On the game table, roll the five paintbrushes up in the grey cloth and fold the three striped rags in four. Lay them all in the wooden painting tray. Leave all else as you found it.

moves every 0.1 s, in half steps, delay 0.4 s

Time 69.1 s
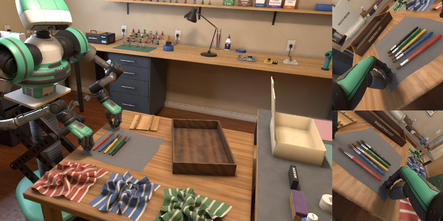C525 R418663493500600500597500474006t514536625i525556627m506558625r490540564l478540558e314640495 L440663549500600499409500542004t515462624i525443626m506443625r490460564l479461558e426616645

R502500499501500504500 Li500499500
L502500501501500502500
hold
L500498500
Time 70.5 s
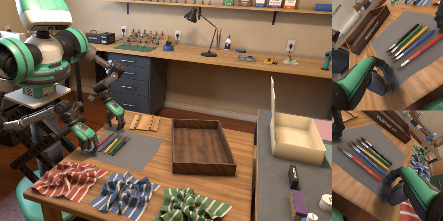C525 R420664493492600502596508475035t515522625i524572626m506572625r490540566l478540559e320641494 L442665548493600503410492542035t515478624i524428625m506428625r490460566l479461559e428615643

L498508501
hold
hold
R498508501501500498500m500502501 L498508501501500498500m501499500
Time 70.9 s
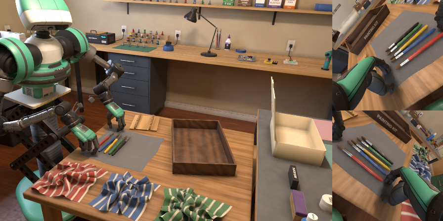C525 R420666493493600502596507475035t515522625i524571625m506571625r490540566l478540559e319641494 L442666548493600503410492542035t515478624i524429625m506428625r490460566l479461559e427616643

R496508501499500496500i500502501 L498508501497500495500
R496508501498500493500 L498508501498500493500
R498508501497500495500i501503501m500502501 L498508501497500495500i500498501m500499501
Ri501503500
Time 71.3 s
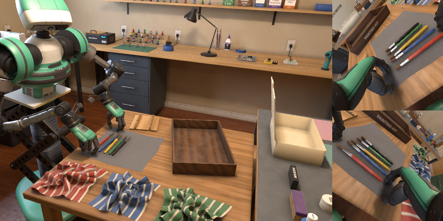C525 R420666493494600502596507475034t515522625i523571625m506571625r490540566l478540559e319641494 L442666548494600502410493542035t515478624i524429625m506428625r490460566l479461559e427616643

hold
L500508500502500501500i500497500
hold
R500506500502500501500
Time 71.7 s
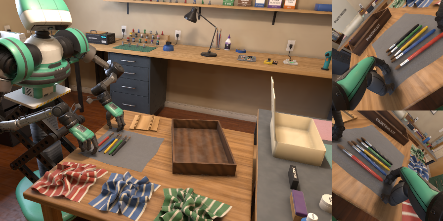C525 R420666493499600500597501474035t515522625i524571626m506572625r490540566l478540559e315640495 L442667548499600500409499542035t515478624i523429625m507428625r490460566l479461559e426617644

L499506502
hold
Rt501504500i500498501m500499501 Lt500497500i500501500m500502500
Rt500506499i500495500m500496500 Lt500495500i500508500m500505500
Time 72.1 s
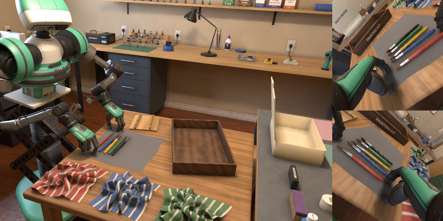C525 R420666493499600500597501474035t515522625i524572625m506572625r490540566l478540559e315640495 L442667548500600500409500542035t515479624i523428625m507428625r490460566l479461559e426617644

R500506500501500502500t500506500i500495500m500495500 L500506500501500502500i500507500
Rt500505500i500493500m500495500 Lt500496500i500505500m500505500
Rm500495500 Lt500496500i500505500m500505500
Rt500503499i500498499m500499499
Rt501511497i499494498m500495498r500500498l501500499 Li500501500m500501500
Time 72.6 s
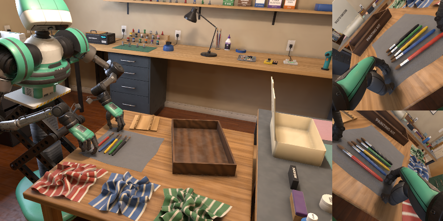C525 R420666493499600501597501474031t515525625i524571626m506571625r490540566l478540559e315640495 L442667548499600500409500542032t515476624i523429625m507430625r490460566l479461559e426617644

Rt502518494i498490497m500492497r500500497l501500497 Lt501489497i499505498m499505498r500500498l500500499
Rt502518494i498490497m500491497 Lt501482495i499508498m499508497r500500497l501500497
R500504500499500502500t501511496r500500497 L499506502501500502500t501484495i499508498
Rt500503500i500497500m500498500r500500497l501500498 Lt500492498r500500497l501499497
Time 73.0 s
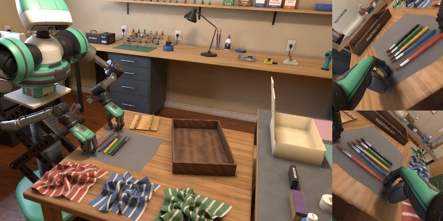C525 R420666493499600501597501474021t515530624i524566626m506565625r490540566l478540559e315640495 L442667548499600500409499542021t515472624i524436625m507436625r490460566l479461559e426617644

Rt499499501i500499501m500500501l501501498 L499504502502500501500t500501500i500501500m500501500r500500497
Rt499496502i501500501m500501501r500500497l500500498 Lt499504502i500500501m500499501l500500498
Rt499496502m500501501l500500498 Lt499506502i500499501r500500497l500500498
Rt499495502m500501501r500501498l500500498 Lt499506502m501498501l500500498
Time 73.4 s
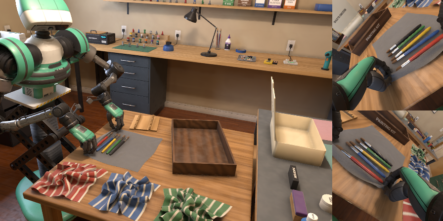C525 R420667493498600501597502474000t517545620i522558623m506558622r490540563l479540557e315640495 L442667548499600500409499542002t516459621i523441624m506442623r490460564l479461557e426617644

Rt499496502i500502501m500501501l500501499 Lm501499501r500499499l500499499
Rt499496501m500501501r500501501l500501501 Lt500503501i501498501l500500501
Rr500500502l500500502 Lt500503501m500499501r500499502l500500502
Rt500497501r500500503l500499503 Ll500501502
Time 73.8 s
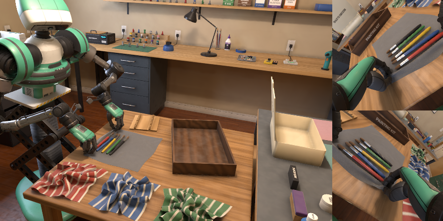C525 R420667493498600501597502474000t516543621i523558624m506558623r490540560l479540554e316640495 L442667548498600500409498542001t516459621i523443624m506443623r490460561l479460555e426617644

Rr500500503 Lr500500503l501501502
Rt500498501i501502501l501499502 Lt500502501i500498501l501501502
Rm500502501r500500502l501500502 Lr500501502
Lr500500502l500500502
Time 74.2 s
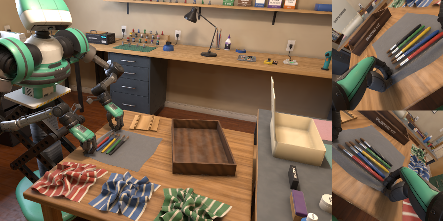C525 R420666493498600501597502474005t515538623i523558624m506559624r490541559l478541553e316640495 L442667548498600500409498542006t515464623i523443624m507442624r490459559l478460554e426617644

Rm500501501r500500502
Rl500500501
hold
hold
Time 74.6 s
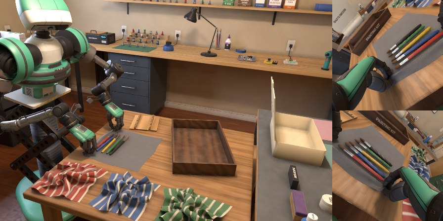C525 R420666493498600501597502474006t515537623i523558624m506559624r490541562l479539556e316640495 L442667548498600500409498542008t515465624i523442624m506442624r490459563l479461557e426617644

Lr500501501
Rt500501500i500500501m500499500 Lt500498499i500499500m500501500
Rt501508497i499497499m500496498r500500499l500500499 L499504502t501491498i500503500m500504499r500500499l500500499
R498504499t502516494i499493498m500493497r500500497l500500498 Lt502484494i499506498m499507497r500500497l500500497
Rt502518493i499492497m499492497 L499502502t502483493i499508497m499508496
R498502499t501513495r500500497l501501498 Li499507497m499507497r500500497l501499498
Rt501512495i498492497r499500497l501501498 Lt501488495r500500497l501499498
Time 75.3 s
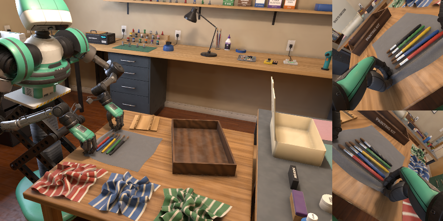C525 R420666493498600501597502474006t515537624i523558625m506559625r490541564l479540558e316640495 L442667548498600500409498542008t515465624i523442624m506442624r490460565l479461558e426617644

R500502500l501501498 Lm500505498l501499498
Rt502511496m500497499r500500497l500500498 Lr499500497l500500498
Rr500501497l500500498 Li498508498l500500498
Ri499491497l500500498 Lm500505498r500499498
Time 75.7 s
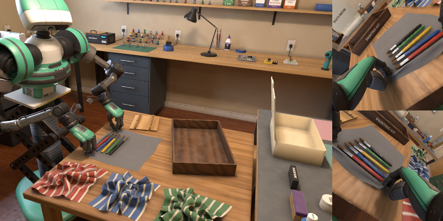C525 R420666493498600501597502474000t516546621i524556624m505552622r490541562l479540556e315640495 L442667548498600501409498542000t516457621i523444624m505447623r491460562l479460555e426617644

Rt502511495i499490497r500501498l500501498 Lt501487495r500499498l500499498
Rm500496498r500501499 Li499508497
Rt502511495r500501499l500501499 Li499509497m500506498r500499499
hold
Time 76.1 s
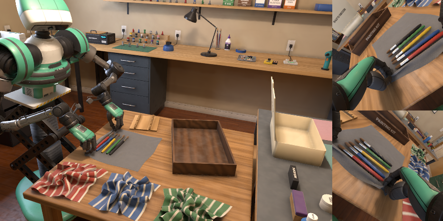C525 R420666493498600501597502474000t515547621i523557625m505551622r490541558l479541553e316640495 L442667548498600501409498542000t516457622i523444624m506447623r490460558l479460553e426617644

R500498500i498491496 L500498500t501486494m500506497r500498499l500499500
R498492499 L498492501t501485494
R498484499 L498484501m499506497
R498482499 L500480500
R499482502 L500480500i498510497
R499482502 L498482499t501485494i498510496m500506497
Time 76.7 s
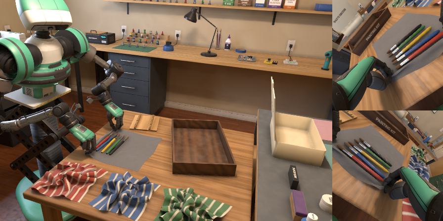C525 R420666493498600501597502474000t516548621i524556625m505551622r490543556l478542551e316640495 L442667548498600501409498542000t517458622i524445625m506448624r490458556l478459551e426617644

R500482500 L498482501
R498482499 L499482502t501484493m500506497
R498488499 L500486500
R500494500
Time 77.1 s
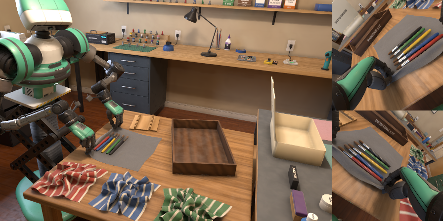C525 R419663493498600501597502474000t516548621i524556625m505551622r490543556l478542551e316640495 L441663548498600501409498542000t517457622i524445625m505448623r490457556l478458551e427616644

hold
hold
hold
hold
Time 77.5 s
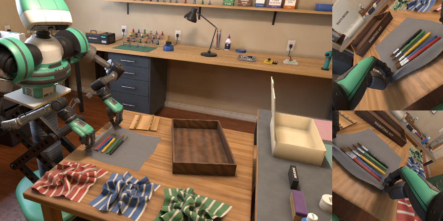C525 R419660493498600501597502474000t516548621i524556625m505551622r490543556l478542551e317640494 L441660548498600501409498542000t517457623i524445625m506449623r490457556l478458551e427615644

hold
R507494498501500504500 L504494499501500504500
R512490495502500507500 L509490498502500507500
R517488492502500507500 L511486497504500507500
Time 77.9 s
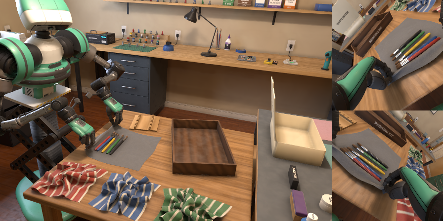C525 R419659493498600501597502474000t516548621i524556625m505551622r490543556l478542551e318640494 L441660548498600501409498542000t517457623i524445625m505449623r490457556l478458551e427615644

R517488492502500507500 L514486496505500506500
R517488492502500507500 L514488496505500506500e513488491
R516488494502500507500 L516490496504500507500
R518490495502500509500 L518492495504500507500
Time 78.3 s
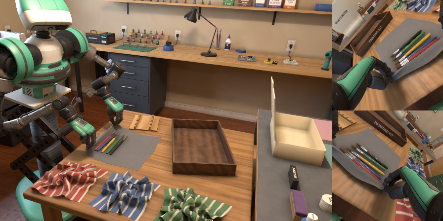C525 R420658492495600501597505474000t516549621i524556625m505551622r490543556l478542551e321641493 L442659548496600501409495542000t517457623i524445625m505449623r490457556l478458551e428615643

R521494494502500509500 L519494493504500507500
R521496492502500509500 L519496493504500507500
R521496492502500509500 L521496494504500509500
R521498492502500509500 L521498494504500509500
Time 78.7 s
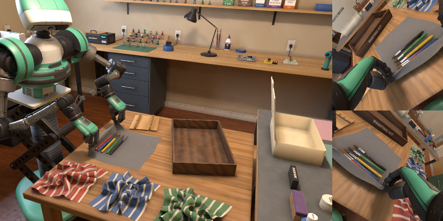C525 R424656491490599503596510474000t516549621i524556625m505551622r490543556l478542551e329642491 L445656547491599505410490542000t517457623i524445625m505449623r490457556l478458551e430613641

R521498492502500509500 L521498492502500507500
R521500492502500507500 L521500494502500507500
R521500492502500507500 L521500494504500507500
R521502494502500507500 L519500491504500507500
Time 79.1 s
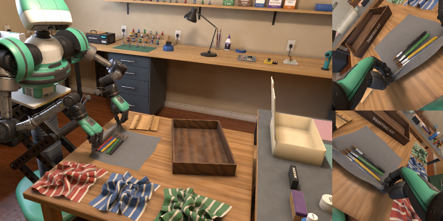C525 R428655489484599504595517474000t516549621i524556625m505551622r490543556l478542551e337641490 L449655546485599507411483541000t517457623i524445625m505449623r490457556l478458551e432612638

R519502493502500507500 L519502491502500507500
R519504493502500507500 L521504494502500507500
R519504493502500507500 L519504493503500505500
R519504493502500507500 L519504493503500505500
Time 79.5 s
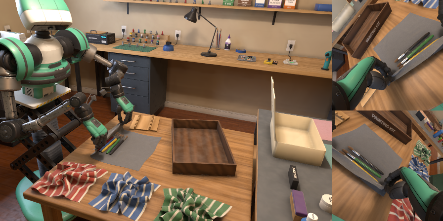C525 R432655488478597506594523475000t516549621i525556625m505551622r490543556l478542551e345641489 L453655545479597510412477541000t517457623i524445625m505449623r490457556l478458551e434611635

R516504494501500504500 L516504494503500505500
R511502497 L509502496
L504500499
R500498500500500500500
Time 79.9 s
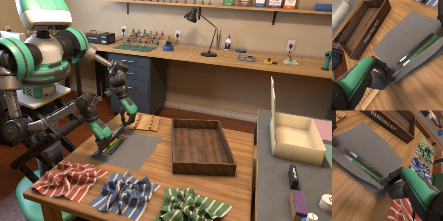C525 R436656486473596508593528475000t516549621i525556625m505551622r490543556l478542551e351639488 L457656543474596512413472541000t517457623i524445625m505449623r490457556l478458551e435611632

hold
hold
R505502497501500502500 L505502497501500502500
R512502495502500507500 L512502495503500505500
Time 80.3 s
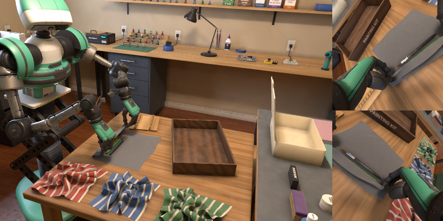C525 R439657485470595508592531475000t516549621i525556625m505551622r490543556l478542551e354638488 L459657542472595513414469540000t517457623i524445625m505449623r490457556l478458551e435611630

R514502494502500509500 L514502494504500507500
R514504496500500506500 L514504494504500507500
R514506496500500506500 L514504496502500507500
R514504496502500507500 L512504495503500505500
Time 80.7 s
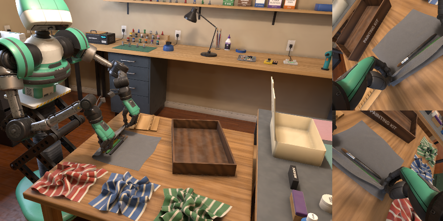C525 R439657485470595508592531475000t516549621i525556625m505551622r490543556l478542551e355638488 L459657542472595513414469540000t517457623i524445625m505449623r490457556l478458551e435611629

R512504495502500507500 L512506495503500505500
R512506495501500504500 L512508495503500505500
R512508495501500504500 L514506496503500505500
R511506497501500504500 L512506495503500505500
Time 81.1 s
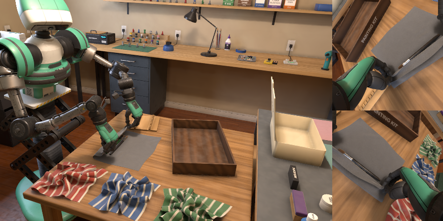C525 R442658484465593509590537476000t516549620i525556625m505551622r490543556l478542551e360636487 L462658541466593515416463539000t517457623i524445625m505449623r490457556l478458551e436610626

R507504498501500502500
hold
hold
hold
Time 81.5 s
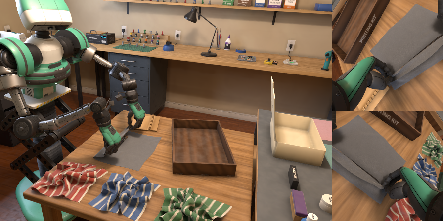C525 R444659483461591510588540476000t516549620i525556625m505551622r490543556l478542551e363635487 L464659540463591517417460539000t517457623i524445625m505449623r490457556l478458551e437610623

hold
R502498501t501508496i497491497m500497499 L502498501t500485494
Rt500499500i498498499m501503501r500499502l501499502 Lt499495497i499503498m500499499r500501502l500501501
R502496499t499484503i499507500m501513502r500499503l501497504 L502496499t499509501i499492500m501488501r500501504l501502505
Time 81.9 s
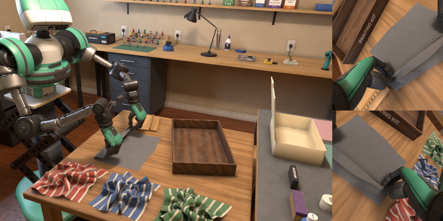C525 R445659483459591511588542477000t516549620i525556625m505551622r490543556l478542551e365634487 L466659540462591518418458538000t517457623i524445625m505449623r490457556l478458551e437610622

Rt499477504i500513501m501517503r500499506l501498507 Lt498518502i500487501m501483502r500502509
Rt499477503i500513500r500499505 Lt498519503i500486501m501484502
Rt500488501i500507500m500507501l500500504 Lt499511501i500493500m500492501l500500502
Ri500502500r500500502 Lm500498500l500500502
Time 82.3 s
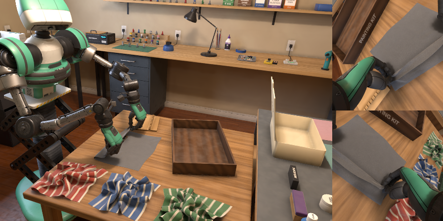C525 R445659483459591511588542477000t516549620i524556625m505552623r490542556l478542552e365634487 L466659540462591518418458538000t517457622i524444625m505448623r490457556l478458551e437610622

Rr500500502 Lr500500501
Ll500500502
R500494500t500497500i500503500m500503500r500500502 L502494501t500503500i500497500m500497500
R501484498499500498500 L501484502499500498500e506490508
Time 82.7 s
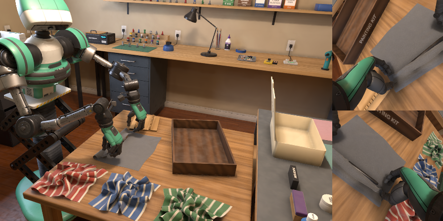C525 R445659483459591511588542477027t515526624i523568625m506567626r490541562l479539558e365634487 L466659540462591518418458538027t515474625i524432626m506432625r490459564l479460556e437609621

R501474496498500493500 L503474503496500493500l500501501
R504470495497500489500r500499501 L508470502495500490500
R508470494498500487500 L512470501493500488500
R513472491496500484500 L516474496494500486500l501500500
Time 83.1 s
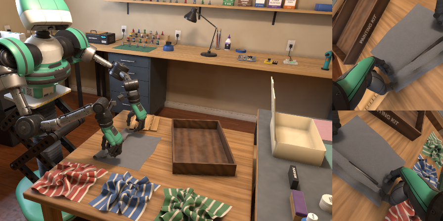C525 R446658483460591511588542477032t515523624i523570625m506570625r490541565l479539559e365634487 L466658540462591518418458538032t515476624i524430625m506429625r490459566l478460559e437609621

R519476491495500482500 L521478494492500483500
R522480490495500482500 L521480492490500483500
R521484492495500482500 L521482494492500483500
R516486494496500484500 L516486494494500486500
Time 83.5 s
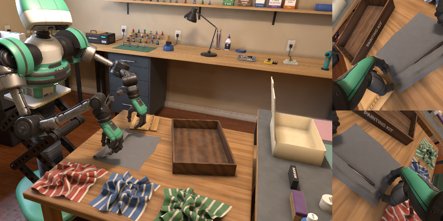C525 R447652481467594509591534476035t515522624i523572625m506572625r490540566l479539559e365634486 L468653540469594514415466540035t515478624i524428625m506428625r490459566l478461559e438607624

R512490495497500489500 L512490495495500490500
hold
hold
hold
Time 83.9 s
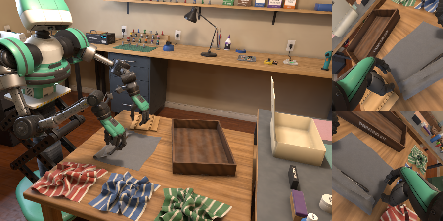C525 R452649480480598506594521475035t515522624i523572625m506572625r490540566l479539559e364634485 L473649538481598509411479541035t515478624i524428625m506428625r490459566l479461559e438606626

R509502496499500498500t500504500i500496500m500495500 L510500495499500498500t500496500i500504500m500504500
R523504494499500496500i500495500 L520502489499500496500m500505500
R536506492498500493500t500504500i500495500 L530506482498502493500t500496500i500504500m500505500
R543506489498498491500t500501500i500499500 L536508475496502493500i500501500m500501500
R547506489498498491500t500507499i500497499m500496499r500501498l500500499 L541506472495500490500t501491498i500504499m500504498r500500499l500500499
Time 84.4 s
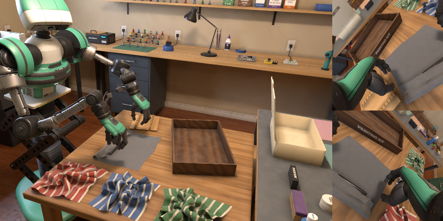C525 R453648479483598505595517475035t515522624i523572625m506572625r490540566l479539559e363634485 L475648538484598507411482542035t515478624i524428625m506428625r490459566l479461559e438606627

R548506487496500491500t500499500i500499500m500499500r500501500l500500501 L541506472495500490500t500499500i500501500m500501500r500501500l500501500
R548508487497500489500t500505499i500496499m500497499r500500499l501500500 L541508472496502491500t501494499i500503500m500504499r500500499l500500499
R548510487497498489500t500499501i500501501m500502501r500500501l500500501 L541510472496502491500t499503501i500499501m500499501r500500501l500500501
R546518486496498491500m500502500 L539516474495500490500e502494473
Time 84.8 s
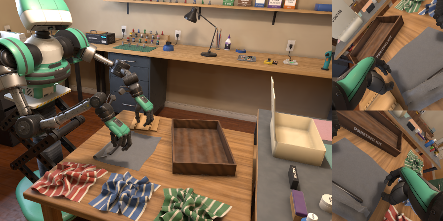C525 R460649477487599503596513475026t515526624i523567625m506567625r490540566l479539559e366633485 L480649534488599506411486543026t515474624i524433625m506433625r490459566l479461559e439606623

R541524487498500491500t500498501 L536524477494500492500
R529532492500500494500e506492493 L528530483
R520536495499500496500e501494484 L519538491499500498500t500501500
R512536495e497498489 L512536493
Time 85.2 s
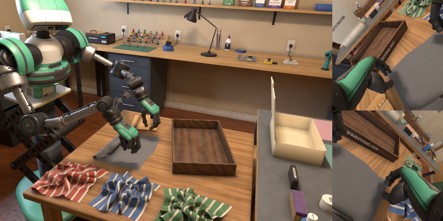C525 R469651475493600502597507475021t515529623i523564625m506564625r490540566l479539559e371630486 L489651529493600503410493544019t516469623i524435625m506436624r490460565l479461559e439606617

R507532496 L507530496
R505524497 L504524499
R502518501 L502518501
L500510500
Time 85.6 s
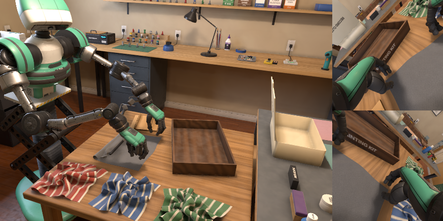C525 R478657472498600501597502476024t515528625i524567626m506567625r490541566l478539560e373628485 L496657524498600501410497544023t515472624i524434626m506434625r490460566l479461560e439606612

hold
R500500500 L500500500
hold
hold
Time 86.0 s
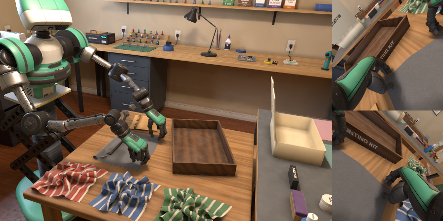C525 R479663472498600501597502476024t515528625i524567626m506567625r490541566l478539560e373628485 L497663524498600501410498544024t515473624i524434626m506434625r490460566l479461560e438608611

R498502499 L498502499
R498506501 L498506501
R496508501 L498510501
R498508501499500502500 L499508502
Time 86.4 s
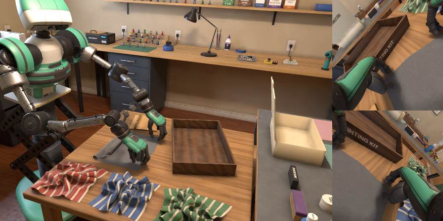C525 R479663472498600501597502476024t515528625i524567626m506567625r490541566l478539560e373629485 L497664524498600501410498544024t515473624i524434626m506434625r490460566l479461560e438608610

R498508501 L498508499
R498508501 L498508499
R496508501 L498510501
R496510501 L498508501
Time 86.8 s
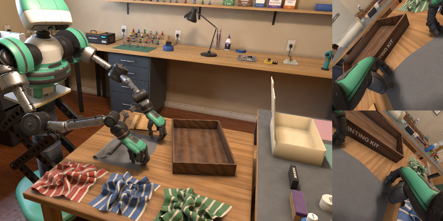C525 R478665472498600501597502476024t515528625i524567626m506567625r490541566l478539560e373629485 L497665524498600501410498544024t515473624i524434626m506434625r490460566l479461560e437609610

Ri500499499
hold
hold
hold
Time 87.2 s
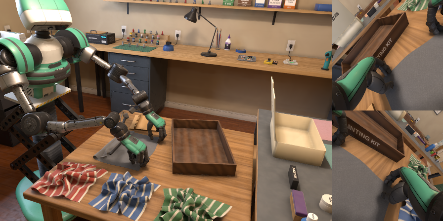C525 R478666472498600500597502476024t515528625i523567626m506567625r490541566l478539560e372629485 L497667524498600500410498544024t515473624i524434626m506434625r490460566l479461560e437609610

Rt500503500i500499501m500498501 Lt500498500i500503500m500503500
Rt500505500i500497501m500496501 Lt500495500i500505500m500505500
Ri500496500m500496500 Li500505500
Rt500503499i500498499m500498499 Lt501500500i500501500m500501500
Rt501511497i499494498m500495498r500500498l501500498 Lt501495499i500503499m500503499r500500499l500500499
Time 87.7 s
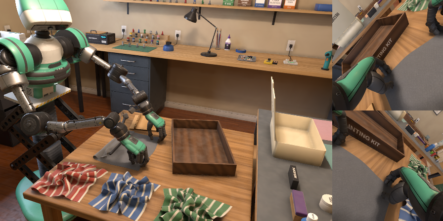C525 R478666472498600500597502476024t515528624i523566625m506567625r490541566l478539560e372629485 L497667524499600500410499544024t515473624i524433625m506434625r490460566l479461560e437609610

Rt502518494i499491498m500492497r500500497 Lt500499500i500502500m500501500r499500500l501500500
Rt502518494i499491498m500491497l501500497 Lt500496499i500502499m500502499l500500499
Rr500500497 Lt500491498i499505499m500504499r500500497l500500498
Rt500503499m500498500r500500497l501500498 Lt501488496i499506498m500506498
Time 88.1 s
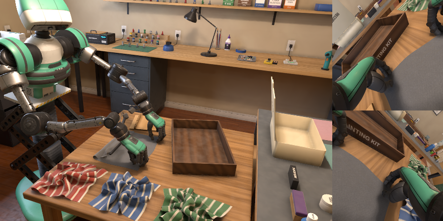C525 R478666472499600500597501476015t515532624i523563625m506562625r490541566l478539560e372629485 L497667524499600500410499544015t515468624i524438625m506438625r490460566l479461560e437610610

Rt499498501i500499500m500501501l500500498 Lt501491497l501500497
Rt499496502i500500501r499500497l500500498 Lt499508503i501496502m500496502r500500502l500500502
Rt499494502i500501501m500502501l500500498 Li501494502r500500502l500500502
Rt499494502m500502501r500501498l500501498 Lt499509503i501493503r500500502
